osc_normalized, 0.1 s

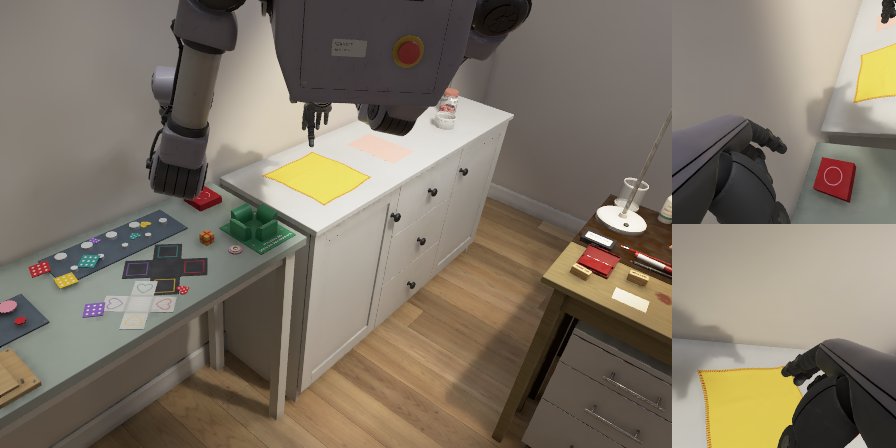R 623 -14 195, 0 0 -100, 100 0 0, 96, tips 15 -12 123, 26 105 124, 5 106 125, -16 106 122, -40 102 103. L 455 331 237, 0 0 -100, -100 0 0, 71, tips 15 12 123, 26 -104 125, 5 -44 82, -11 -40 77, -27 -38 79. Base. Camera -855 189 872, 82 -17 -55, -14 -98 10

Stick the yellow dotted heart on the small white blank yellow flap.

[0.000, 0.000, 0.000, 0.000, 0.000, 0.000, -1.00, 0.000, 0.000, 0.000, 0.000, 0.000, 0.000, 0.000, 0.000, 0.000, 0.000, 0.000, 0.000, 0.000, 0.000, 0.000, 0.000, 0.000, 0.000, 0.000, 0.000, 0.000, -0.47, 0.000, 0.000, 0.000, 0.000, 0.000, 0.000, 0.000, 0.000, -0.013, 0.000, 0.001, -0.009, 0.000, 0.000, 0.000, 0.000, 0.000, 0.000]
